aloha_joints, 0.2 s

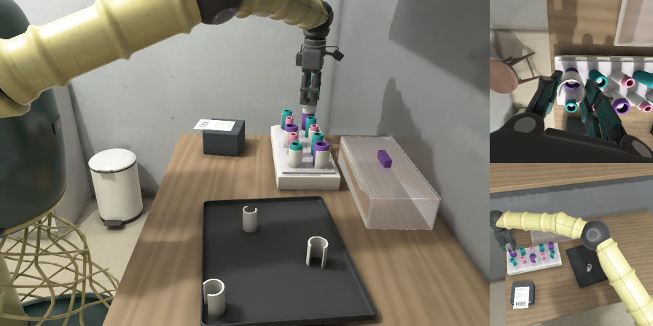R joints 112 -4 57 58 128 76 -104, 878 191 158, 0 1 -100, -44 -90 0, 42. Torso joints 555. Base. Camera 488 -894 526, 15 87 -47, 99 -17 0
[1.961, -0.069, 1.002, 1.008, 2.242, 1.329, -1.808, 0.38, 0.555, 0.000, 0.000, 0.000]

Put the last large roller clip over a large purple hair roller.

[1.957, -0.068, 1.001, 1.014, 2.238, 1.322, -1.805, 0.28, 0.555, 0.000, 0.000, 0.000]
